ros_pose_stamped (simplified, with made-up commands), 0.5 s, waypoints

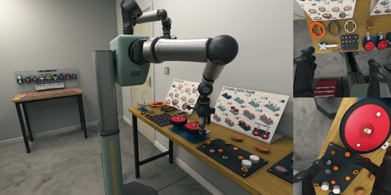R 370 -320 95, 0 1 -100, 76 65 1, 56, tips 0 -45 143, 23 102 129, 0 29 131, -23 98 133. L 431 224 529, 0 0 -100, 0 -100 0, 126, tips 0 76 145, 23 -74 147, 0 -74 147, -23 -74 147. Base. Camera -208 -980 495, 34 91 -24, 93 -36 -3
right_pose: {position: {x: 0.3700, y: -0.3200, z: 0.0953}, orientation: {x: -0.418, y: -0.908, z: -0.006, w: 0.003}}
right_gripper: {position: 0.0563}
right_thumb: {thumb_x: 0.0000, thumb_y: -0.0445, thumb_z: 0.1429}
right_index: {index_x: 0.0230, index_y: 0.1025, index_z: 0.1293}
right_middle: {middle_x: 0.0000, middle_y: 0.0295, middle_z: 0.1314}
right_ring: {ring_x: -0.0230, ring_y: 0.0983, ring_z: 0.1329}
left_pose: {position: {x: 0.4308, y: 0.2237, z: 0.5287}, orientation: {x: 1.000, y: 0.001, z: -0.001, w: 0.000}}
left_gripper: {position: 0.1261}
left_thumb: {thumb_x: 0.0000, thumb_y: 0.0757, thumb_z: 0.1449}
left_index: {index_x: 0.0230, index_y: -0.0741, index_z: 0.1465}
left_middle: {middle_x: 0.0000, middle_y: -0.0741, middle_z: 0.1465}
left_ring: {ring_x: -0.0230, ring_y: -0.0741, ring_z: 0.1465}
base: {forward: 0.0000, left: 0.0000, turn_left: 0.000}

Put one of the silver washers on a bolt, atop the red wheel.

right_pose: {position: {x: 0.3674, y: -0.3587, z: 0.0885}, orientation: {x: -0.474, y: -0.881, z: -0.006, w: 0.001}}
right_gripper: {position: 0.0348}
right_thumb: {thumb_x: 0.0000, thumb_y: -0.0285, thumb_z: 0.1292}
right_index: {index_x: 0.0230, index_y: 0.1024, index_z: 0.1298}
right_middle: {middle_x: 0.0000, middle_y: 0.0249, middle_z: 0.1303}
right_ring: {ring_x: -0.0230, ring_y: 0.1022, ring_z: 0.1287}
left_pose: {position: {x: 0.4310, y: 0.2240, z: 0.5286}, orientation: {x: 1.000, y: 0.001, z: -0.001, w: 0.000}}
base: {forward: 0.0001, left: 0.0001, turn_left: 0.000}
